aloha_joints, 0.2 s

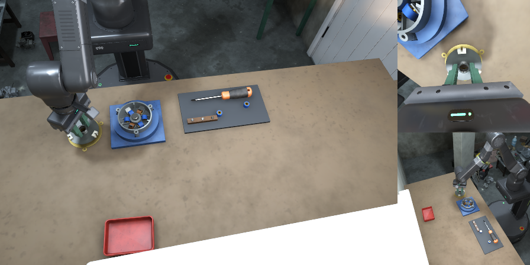R joints 5 45 88 0 46 -65, 549 -111 32, 0 0 -100, 86 -50 0, 28. Torso joints 420. Base. Camera 986 120 750, -46 13 -88, 18 98 6
[0.094, 0.784, 1.544, 0.000, 0.811, -1.136, 0.25, 0.420, 0.000, 0.000, 0.000]

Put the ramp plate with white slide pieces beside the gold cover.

[0.092, 0.789, 1.545, 0.000, 0.806, -1.135, 0.34, 0.420, 0.000, 0.000, 0.000]
